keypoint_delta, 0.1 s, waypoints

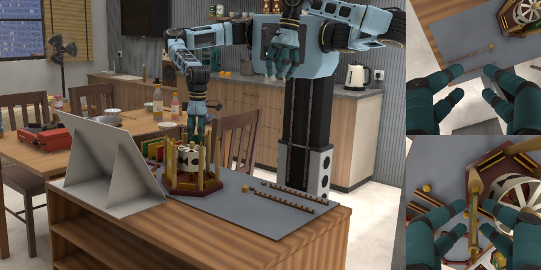R -17 421 1578, -2 100 -2, -14 -2 -99, 19, tips 19 -17 131, 19 19 131, -19 17 131, -19 -17 131. L 235 168 1386, -16 98 -8, -45 0 89, 24, tips 19 20 131, 19 -20 131, -19 -20 131, -19 20 131. Base. Camera 590, 0 25 97, 100 -2 0

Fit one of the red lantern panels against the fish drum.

R499469501500499507499499498t500498500i500500500m500502500r500497500 L501500501500500495495500503t500499500i500501500m500501500r500500500 B500500500
